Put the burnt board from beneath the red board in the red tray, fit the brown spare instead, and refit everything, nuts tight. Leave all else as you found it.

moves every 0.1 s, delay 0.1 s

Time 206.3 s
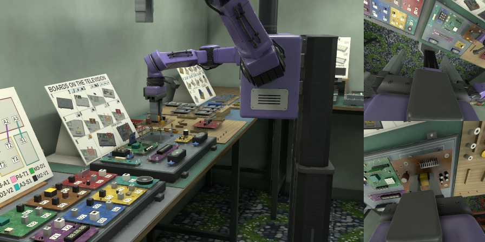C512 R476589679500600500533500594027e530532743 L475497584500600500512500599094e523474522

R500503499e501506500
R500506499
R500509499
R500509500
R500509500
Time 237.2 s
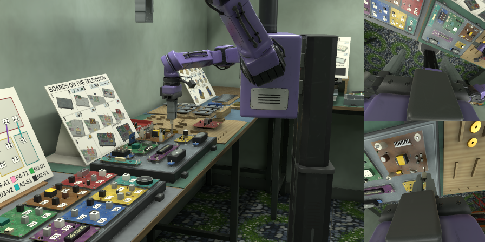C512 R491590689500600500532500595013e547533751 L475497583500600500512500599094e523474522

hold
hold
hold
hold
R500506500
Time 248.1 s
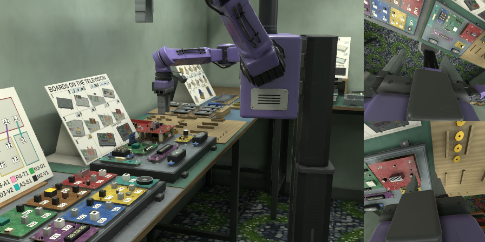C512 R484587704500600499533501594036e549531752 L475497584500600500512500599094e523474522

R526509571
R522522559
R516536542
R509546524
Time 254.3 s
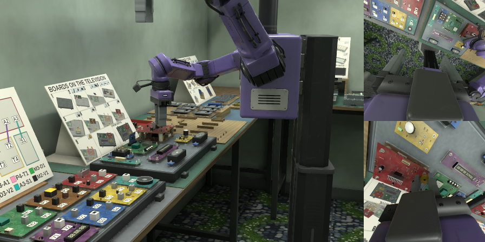C512 R481591662500600500540500408021e524549733 L475498583500600500512500599094e523474522

R500511500
R500510501
R500507500
hold
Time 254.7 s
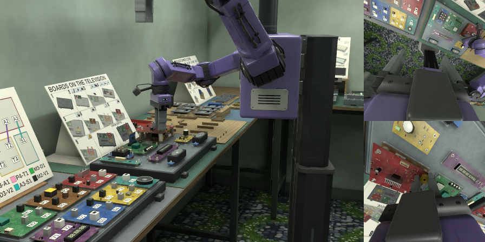C512 R481595662500600500540500408021e525551733 L475498583500600500512500599094e523474522

hold
hold
hold
R500501500500515500500e500500500
R500501500500532500500
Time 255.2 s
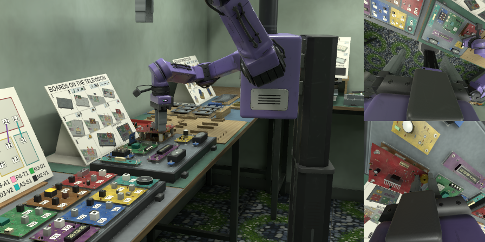C512 R481595662500600500539500408021e525551733 L475498583500600500512500599094e523474522

R500501500500553500500e498492502
R501501500500566500500
R501501500500575500500e497488502
R501501500500579500500
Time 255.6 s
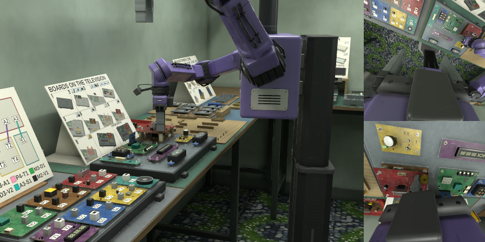C512 R481595662500600500487499401021e524549734 L475498583500600500512500599094e523474522

R501501500500580499500e497487502
R501501500500580499500
R501501500500580499500e497488501
R501501500500580499500
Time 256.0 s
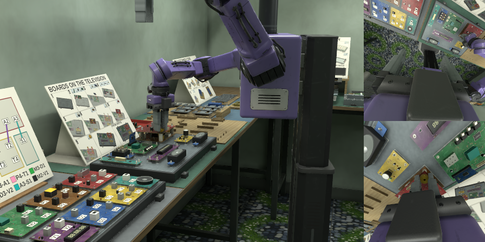C512 R481595662500600500416500446021e523544735 L475498583500600500512500599094e523474522

R501501499500581500500e497488501
R501501499500580500500
R501501499500580500500e497487501
R501501499499580500500e498488501
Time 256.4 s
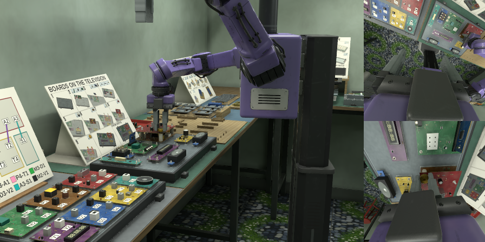C512 R482595662499600500404499529021e522540735 L475498583500600500512500599094e523474522

R501501499499580500500
R500501499499581500500e498489500
R500501499499580500500
R500501499500580500500e497489499
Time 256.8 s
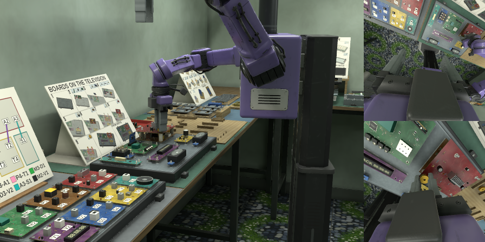C512 R482595662500600500460500592021e522535736 L475497583500600500512500599094e523474522

R500501499500580500500
R500501499500579500500e498489500
R500501499499572500500
R500501499499560500500
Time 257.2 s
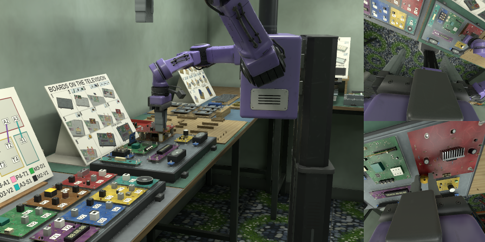C512 R482595662500600501544500590021e521531735 L475498583500600500512500599094e523474522

R500501499499540500500
R500501500500522500500
hold
hold
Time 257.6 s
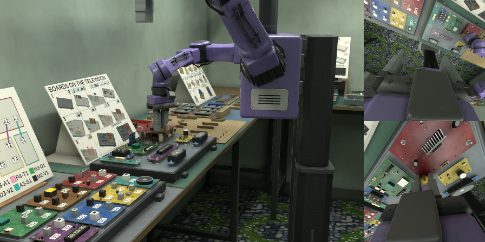C512 R482595662500600500578500563021e520528735 L475497583500600500512500599094e523474522

hold
hold
R500501500500499500512
hold
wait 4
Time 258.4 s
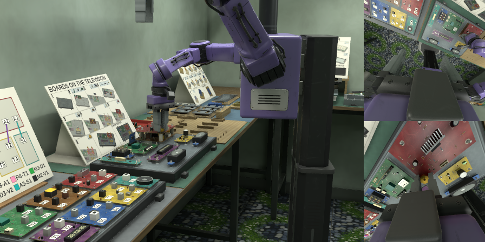C512 R482595662500600500579500561021e520527735 L475497583500600500512500599094e523474522

hold
hold
R500500500500492500500e501505501
R500500500500477500500
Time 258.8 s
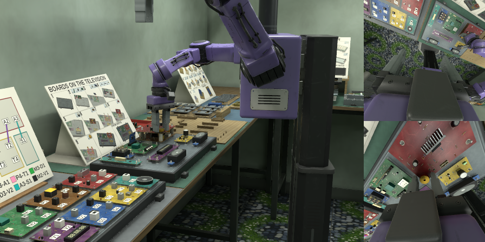C512 R482596662500600500579500562033e520528735 L475498583500600500512500599094e523474522

R500500500500457500500e502512501
R500500500500439500500
R500500500500427500500e502514500
R500500500500420500500
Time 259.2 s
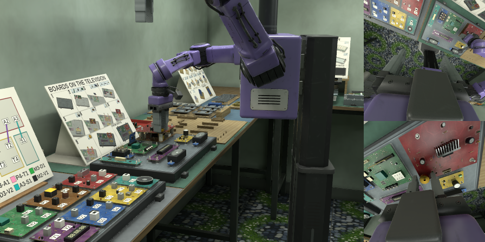C512 R482596662500600500543500590033e521530735 L475497583500600500512500599094e523474522

R500500500500418500500e503517500
R500500500500417500500
R500500500500417500500e503515500
R500500500500417500500e502515498
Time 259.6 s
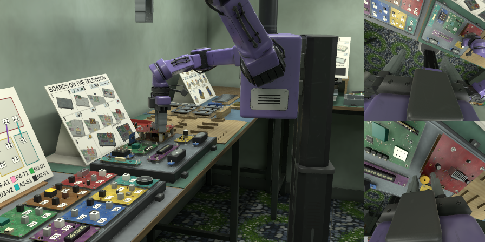C512 R482596662500600500458500591033e521535736 L475498583500600500512500599094e523474522

R500500500500417500500
R500500500500417500500e502515498
R500500500500417500500e502516497
R500500500500417500500
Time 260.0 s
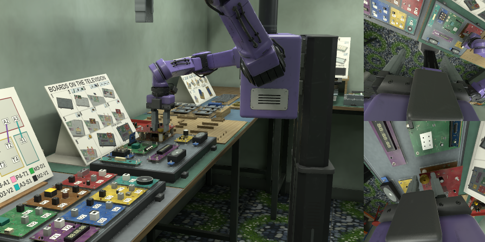C512 R481596662500600500403500524033e522539735 L475498583500600500512500599094e523474522

R500499500500417500500e503515498
R500499500500418500500
R501500500500417500500e503516497
R501500500500417500500
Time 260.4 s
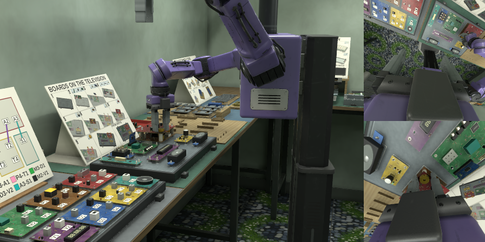C512 R481595662501600500421500439033e523544735 L475497583500600500512500599094e523474522

R500500500500417501500e504516497
R500500500500417501500e504517496
R500500500500418501500
R500500500500418500500e504517495
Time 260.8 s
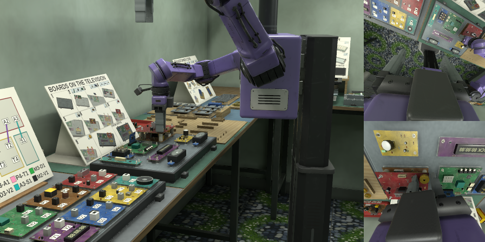C512 R482595662500600500498500400033e524548734 L475497583500600500512500599094e523474522

R500500500500417500500
R500500500500417500500e505518494
R500500500500422500500
R500500500500431500500e505517494
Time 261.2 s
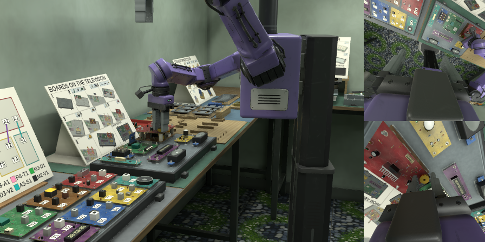C512 R482595662500600500577500436033e525553732 L475498583500600500512500599094e523474522

R500500500500448500500
R500500500500468500500
R500500500500485500467
hold
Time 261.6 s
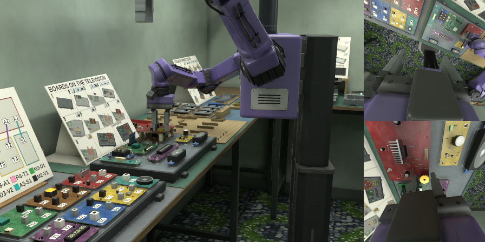C512 R482595662500600500599500486033e526557731 L475498583500600500512500599094e523474522

hold
hold
R500500500500509500500
R500500500500524500500e499496502
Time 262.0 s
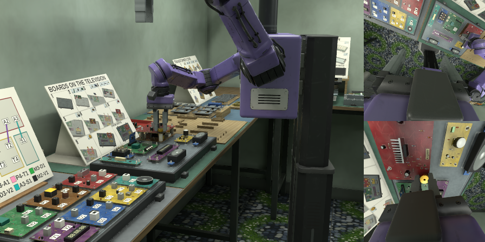C512 R481595662500600500599500488021e526558731 L475498583500600500512500599094e523474522

R500500500500543500500
R500500500500561500500e497488505
R500500500500573500500
R501500500500580500500e496485505
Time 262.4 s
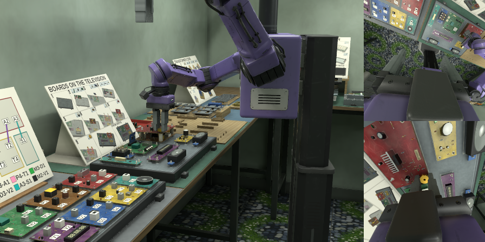C512 R481595662500600500584500445021e526555732 L475498583500600500512500599094e523474522

R501500500500582500500
R501500500500583500500e497486504
R501500500500583500500
R501500500500583500500e496486502
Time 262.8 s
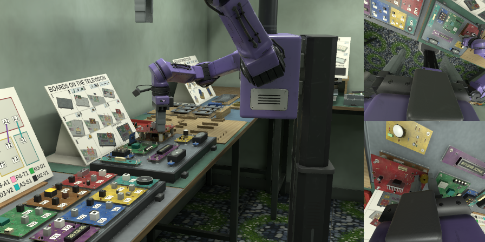C512 R481595662500600500511500401021e525550733 L474498583500600500512500599094e523474522

R501500500500583500500
R501500500500583500500e496486502
R501500499500583500500
R501500499500583500500e497487502
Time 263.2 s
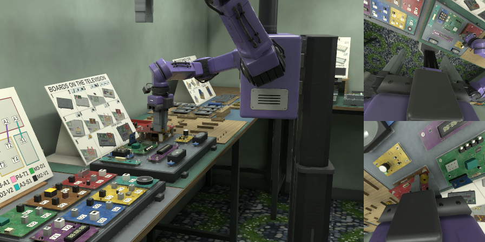C512 R481595662500600500429500429021e524545735 L475498583500600500512500599094e523474522

R501500499500583500500
R501500499500583500500e497487501
R500500499499582500500
R500500499499582500500e498488501
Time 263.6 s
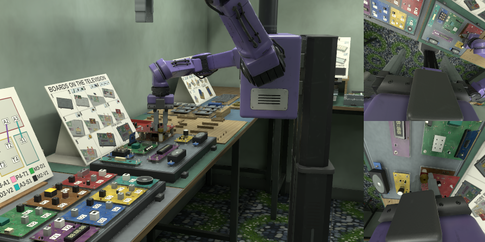C512 R481595662500600500401500511021e522540735 L475498584500600500512500599094e523474522

R500500499499583500500
R500500499500583500500e498488501
R500500499500583500500
R500500499500583500500e497488499
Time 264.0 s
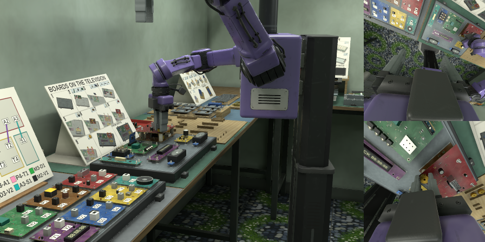C512 R482595662500600500447500584021e522536735 L475497584500600500512500599094e523474522

R500500499500583500500
R500500500500583500500e499488501
R500500500500578500500
R500500500500569500500e499490500
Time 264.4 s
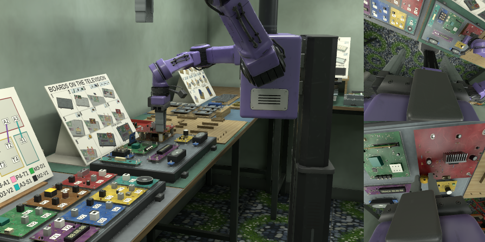C512 R482596662500600500533500595021e521531735 L475497583500600500512500599094e523474522

R500500500500552500500
R500500500500532500500
hold
hold
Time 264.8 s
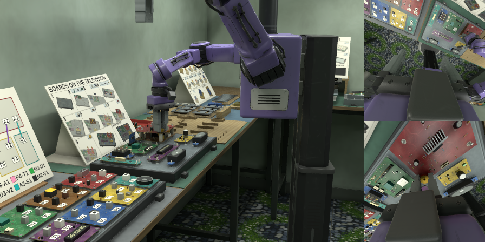C512 R482596662500600500577500564021e520528735 L475498583500600500512500599094e523474522

hold
hold
R500500500500500500512
hold
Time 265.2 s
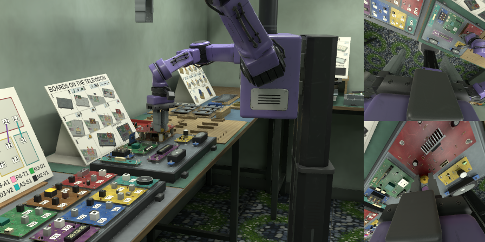C512 R482596662500600500579500562021e520528735 L475498583500600500512500599094e523474522

hold
hold
R500500500500497500500
R500500500500484500500
R500500500500467500500e502508502
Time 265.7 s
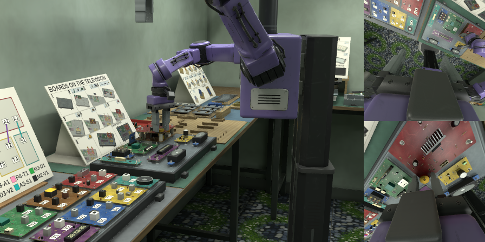C512 R482596662500600500578500563033e520528735 L475498583500600500512500599094e523474522

R500500500500447500500
R500500500500433500500e503515502
R500500500500423500500
R500500500500419500500e503516501
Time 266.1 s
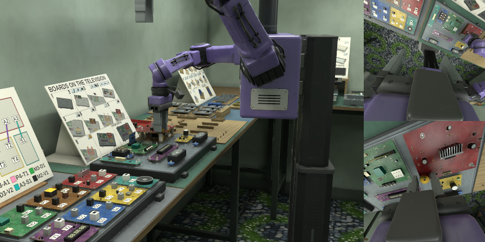C512 R482596662500600500534500594033e521530735 L475497583500600500512500599094e523474522

R500500500500418500500
R500500500500417500500e503516500
R500500500500417500500
R500500500500417500500e504516501
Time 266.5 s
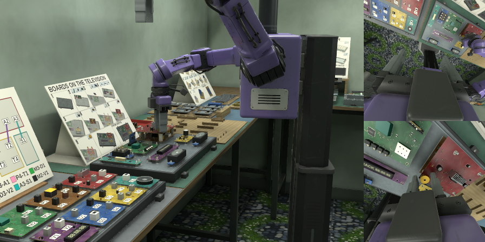C512 R482596662500600500448500585033e521535735 L475498583500600500512500599094e523474522

R500500500500417500500
R500500500500417500500e503516499
R500500500500417500500
R500500500500417500500e503516498
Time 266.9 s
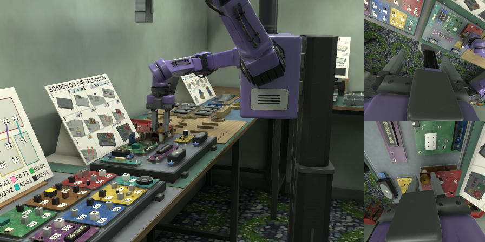C512 R481596662500600500401500513033e522539735 L475498583500600500512500599094e523474522

R500500500500417500500
R500500500500418500500e504517498
R500500500500418500500
R501500500500417500500e504518496
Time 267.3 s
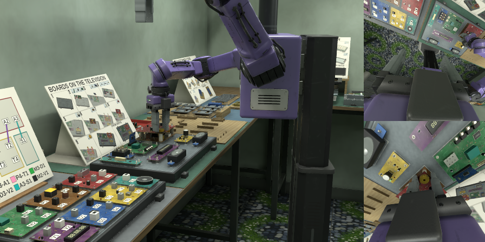C512 R481595662500600500428500430033e523544735 L475497583500600500512500599094e523474522

R500500500500417500500
R500500500500417500500e505518497
R500500500500417500500
R500500500500417500500e505518496
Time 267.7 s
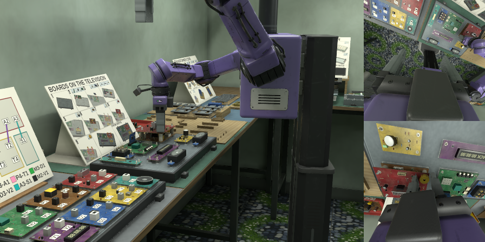C512 R481595662500600500509500400033e524549733 L475498583500600500512500599094e523474522

R500500500500417500500
R500500500499419500500e506519495
R500500500499427500500
R500500500500438500500
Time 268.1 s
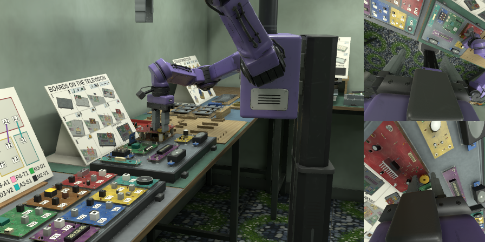C512 R481595662500600500583500445033e525554732 L475498583500600500512500599094e523474522

R500500500500458500500e503510496
R500500500500477500467
R500500500
hold
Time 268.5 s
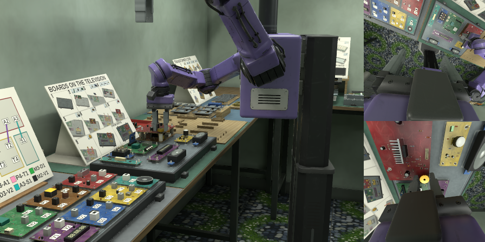C512 R481595662500600500599500487022e526557731 L475497583500600500512500599094e523474522

hold
R500501500500503500500
R500501500500516500500
R500501500500533500500
R500501500500553500500e497489505
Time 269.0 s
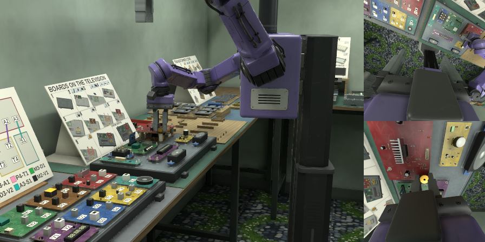C512 R481595662500600500599500485021e526557731 L475498583500600500512500599094e523474522

R500501500500568500500
R501501500500577500500e497486505
R501501500500581500500
R501501500500582500500e497486504
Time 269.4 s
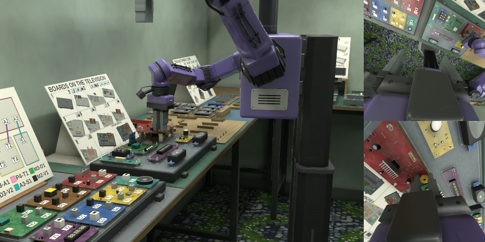C512 R481595662500600500570500429021e525553732 L475498583500600500512500599094e523474522

R501501500500583500500
R501501500500583500500e497487503
R501501500500583500500
R501501500500583500500e497488502
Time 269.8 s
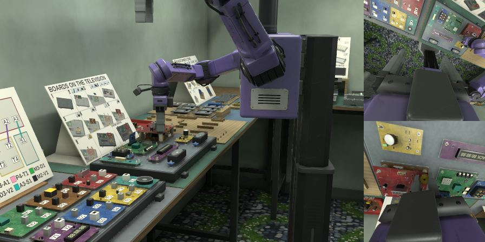C512 R481595662500600500489500401021e524548734 L475498583500600500512500599094e523474522

R501501499500583500500
R501501499500583500500e496487501
R501501499500583500500
R501501499500583500500e497487502
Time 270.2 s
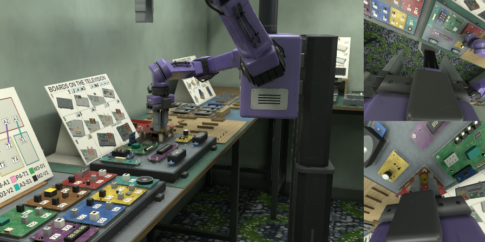C512 R481595662500600500415500447021e523543735 L475498584500600500512500599094e523474522

R501501499500583500500
R500501499499583500500e498488501
R500501499499583500500
R500501499499583500500e498489500
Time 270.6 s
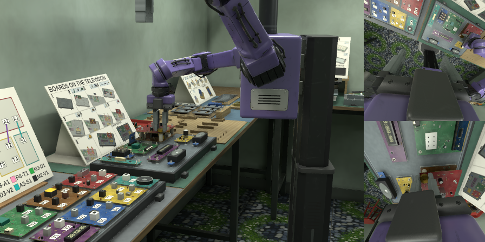C512 R482595662500600500406500533021e522538735 L475497584500600500512500599094e523474522

R500501499500583500500
R500501499500583500500e497489499
R500501499500582500500
R500501499500582500500e498488500
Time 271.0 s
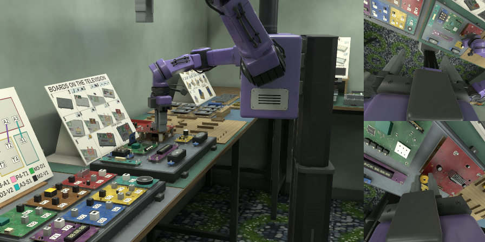C512 R482596662500600500467500594021e521534735 L475497583500600500512500599094e523474522

R500501500500581500500
R500501500500574500500e499491500
R500501500500562500500
R500501500500542500500
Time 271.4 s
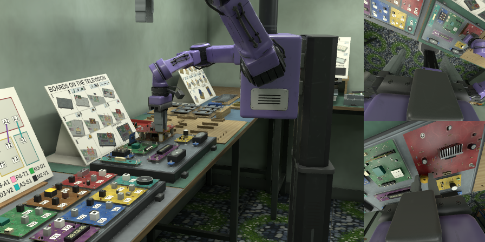C512 R482596662500600500551500586021e521530735 L475497583500600500512500599094e523474522

hold
hold
hold
hold
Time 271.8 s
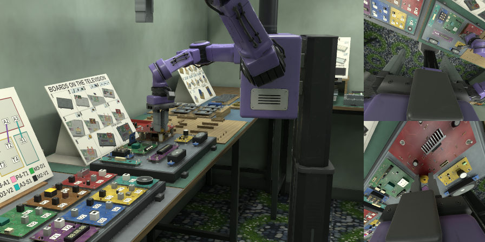C512 R482596662500600500578500562021e520528735 L475498583500600500512500599094e523474522

hold
R500501500500500500512
hold
hold
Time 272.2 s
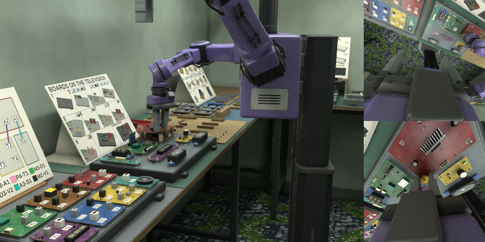C512 R482596662500600500579500561034e520528735 L475498583500600500512500599094e523474522

hold
R500499500500491501500
R500499500500476500500e501504501
R500499500500456500500
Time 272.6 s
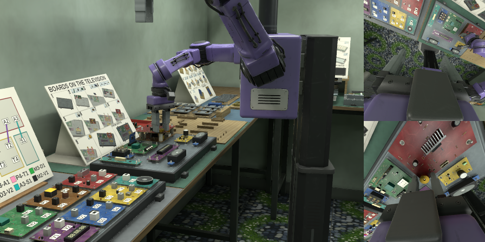C512 R482596662500600500577500564033e520528735 L475498583500600500512500599094e523474522

R500500500500439500500e502512501
R500500500500427500500e502515500
R500500500500421500500
R500500500500418500500e503515501
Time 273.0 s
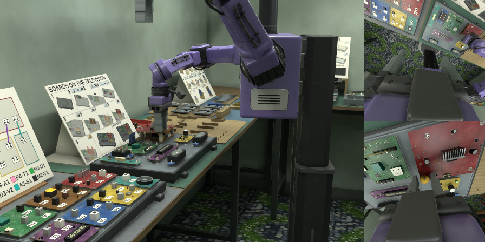C512 R482596662500600500523500597033e521531735 L475497583500600500512500599094e523474522

R500500500500417500500
R500500500500417500500e503516500
R500500500500417500500
R500500500500417500500e503517499
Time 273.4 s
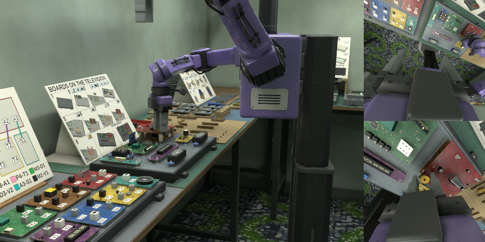C512 R482596662500600500439500579033e522535735 L475498583500600500512500599094e523474522

R500500500500417500500
R500501500500417500500e503515499
R500500500500417500500e503516498
R500500500500417500500
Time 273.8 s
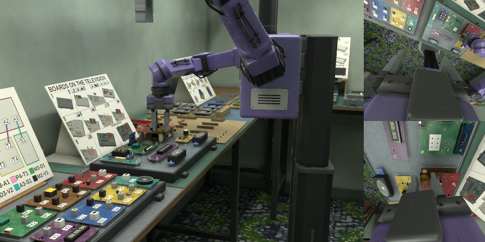C512 R481596662500600500400500502033e522540735 L475498583500600500512500599094e523474522

R500500500500417500500e503515498
R500500500500417501500e503515497
R500500500500418500500
R500500500500418500500e504516497
